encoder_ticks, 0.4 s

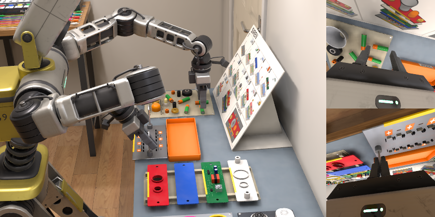R joints 108 7 -114 128 -117 82 -49, 352 -11 44, 55 -4 -84, 8 100 0, 6. L joints 101 37 -114 72 -76 77 -150, 547 255 42, 0 0 -100, -3 -100 0, 57. Torso joints 372. Base. Camera 306 -1413 912, 5 88 -47, 100 -8 -5
3271,2123,746,3500,716,2979,1486,6,3196,2467,756,2865,1181,2923,338,57,372,0,0,2048

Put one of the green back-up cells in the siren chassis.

3305,2129,794,3523,770,3001,1482,36,3172,2466,753,2865,1169,2899,335,57,373,0,0,2048
